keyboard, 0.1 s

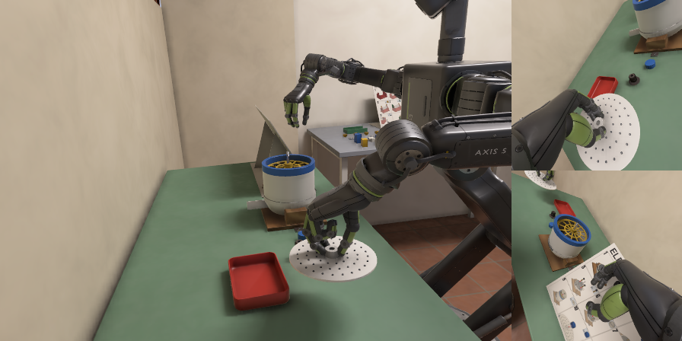R 140 225 1211, -1 100 0, -75 -1 -66, 32, tips 15 23 124, 24 70 126, 6 71 125, -10 41 66, -21 39 59. L 114 331 545, -1 100 0, 88 1 -47, 15, tips 15 -32 124, 24 -60 126, 6 -62 125, -10 -40 58, -21 -40 53. Base. Camera 457, -2 31 95, 100 7 0

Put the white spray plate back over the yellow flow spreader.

L> a2 r9 w21 x15 ring 0 -1 -1
